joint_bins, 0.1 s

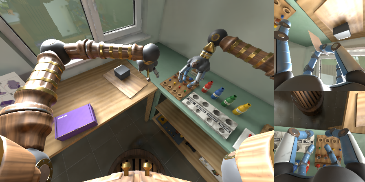R joints 67 87 -85 104 108 -97 43, 590 -348 1046, -23 26 -94, 97 -3 -25, 62, tips 0 -41 179, 41 0 179, 0 41 179, -41 0 179. L joints 20 91 -90 115 50 -94 54, 708 -61 1091, 66 1 -75, -58 65 -50, 0, tips 0 15 178, 123 0 174, 0 -2 176, -122 0 174. Torso joints 321. Base. Head 0 52. Camera 113 -3 1558, 61 0 -79, 0 -100 0

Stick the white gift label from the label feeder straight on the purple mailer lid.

128 128 128 128 128 128 128 81 128 128 128 128 128 128 128 128 128 128 128 128 128 128 128 128 128 128 128 0 128 128 128 128 128 128 128 128 128 128 128 128 128 122 124 139 128 128
